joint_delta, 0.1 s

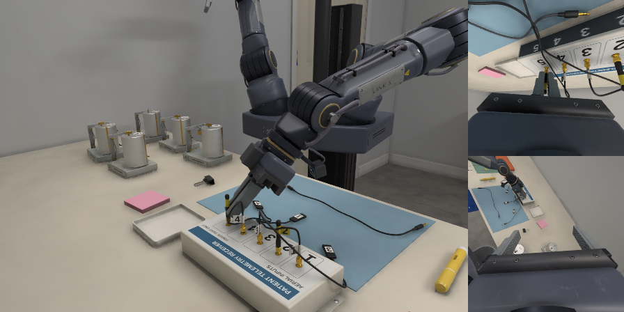R joints -19 -24 -7 107 1 52 121, 388 -204 471, 68 43 -59, 71 -58 40, 110. L joints 37 65 50 73 -56 34 -23, 685 199 71, 49 -41 -77, 64 77 0, 6. Torso joints 522. Camera 1085 553 346, -72 -62 -32, -65 76 -4

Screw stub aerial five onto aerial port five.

R500500500501500500500500 L501498501502499498501515
